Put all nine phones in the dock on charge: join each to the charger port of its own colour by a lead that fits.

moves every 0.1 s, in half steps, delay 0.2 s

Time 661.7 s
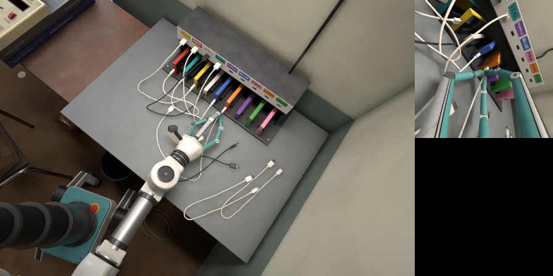C571 R527701338559526577577452458000t500494698i506503698m494503698e436670208

R501496502t500512496i484491493m516491493
R501496504t500511496i485491493
R504496505i485492494m515492493
R504496507t500510496i486492494m514492494
R507496508t500509497i487493495m513493495e522500504
R508496512t500504499i494496498m506496498e523500506
R510496514
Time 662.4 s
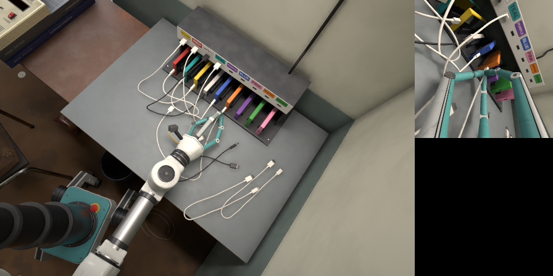C571 R527701339559526577577452458000t500494698i506503698m494504698e437669209

R511496516i494497498
R509496516
R509496516
R509496518
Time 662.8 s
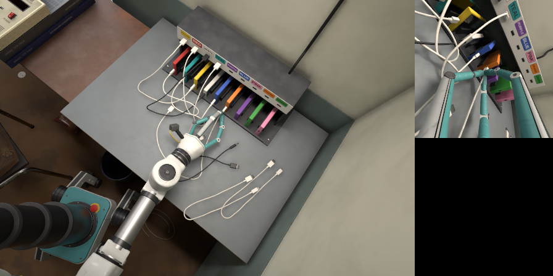C571 R528701339559526577577452458000t500494698i506502698m494503698e439669209

R511496517
R512496519
hold
R511496517
